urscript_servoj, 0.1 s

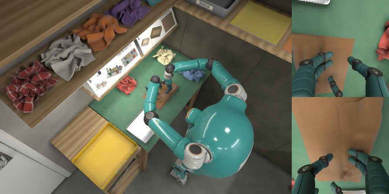R joints 65 54 -59 91 -98 78 46, 493 -196 29, 0 18 -98, -100 -1 0, 37, tips 0 -27 146, 12 27 147, -12 27 147. L joints 87 11 -69 58 -112 78 64, 543 -92 55, 17 -9 -98, 98 2 17, 36, tips 0 27 146, 12 -26 147, -12 -26 147. Torso joints 478. Base. Camera 65 607 1422, 31 -41 -86, -78 -62 1
servoj([1.1258, 0.9475, -1.0338, 1.5820, -1.7174, 1.3550, 0.7995]) # right
rq_move(180) # right
set_thumb([0.000, -0.027, 0.146]) # right
set_index([0.012, 0.027, 0.147]) # right
set_middle([-0.012, 0.027, 0.147]) # right
servoj([1.5116, 0.1914, -1.2034, 1.0132, -1.9499, 1.3542, 1.1255]) # left
rq_move(183) # left
set_thumb([0.000, 0.027, 0.146]) # left
set_index([0.012, -0.026, 0.147]) # left
set_middle([-0.012, -0.026, 0.147]) # left
set_torso([0.478])
set_base([0.000, 0.000, 0.0000])

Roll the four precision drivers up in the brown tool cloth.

servoj([1.1545, 0.9544, -1.0455, 1.5875, -1.7268, 1.3982, 0.8158]) # right
rq_move(166) # right
set_thumb([0.000, -0.029, 0.146]) # right
set_index([0.012, 0.033, 0.147]) # right
set_middle([-0.012, 0.031, 0.147]) # right
servoj([1.5123, 0.1918, -1.2033, 1.0145, -1.9502, 1.3548, 1.1264]) # left
